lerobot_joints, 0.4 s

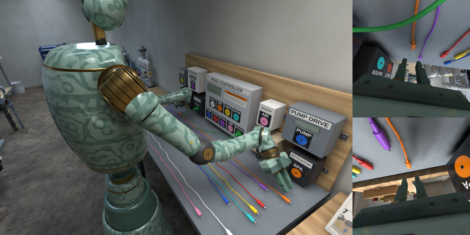R joints 39 17 -13 55 10 -106 123, 531 -484 65, 2 -70 -71, 100 4 -1, 20. L joints 32 6 -12 67 3 -114 123, 526 375 66, 10 70 -71, -98 17 3, 24. Torso joints 403. Base. Camera -39 -735 655, 38 79 -48, 89 -46 -6
{"right_j1.pos": 39.0, "right_j2.pos": 17.1, "right_j3.pos": -12.6, "right_j4.pos": 54.6, "right_j5.pos": 9.8, "right_j6.pos": -105.7, "right_j7.pos": 123.1, "right_grip.pos": 19, "left_j1.pos": 32.3, "left_j2.pos": 6.0, "left_j3.pos": -12.2, "left_j4.pos": 67.3, "left_j5.pos": 3.4, "left_j6.pos": -113.9, "left_j7.pos": 122.9, "left_grip.pos": 22, "t1.pos": 403.1, "forward.pos": 0.0, "left.pos": 0.0, "turn_left.pos": 0.0}

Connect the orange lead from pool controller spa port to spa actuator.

{"right_j1.pos": 39.6, "right_j2.pos": 16.9, "right_j3.pos": -15.2, "right_j4.pos": 48.2, "right_j5.pos": 7.6, "right_j6.pos": -99.0, "right_j7.pos": 124.0, "right_grip.pos": 19, "left_j1.pos": 32.1, "left_j2.pos": 6.7, "left_j3.pos": -15.3, "left_j4.pos": 62.4, "left_j5.pos": 1.8, "left_j6.pos": -107.3, "left_j7.pos": 123.3, "left_grip.pos": 22, "t1.pos": 403.1, "forward.pos": 0.1, "left.pos": 0.0, "turn_left.pos": 0.0}
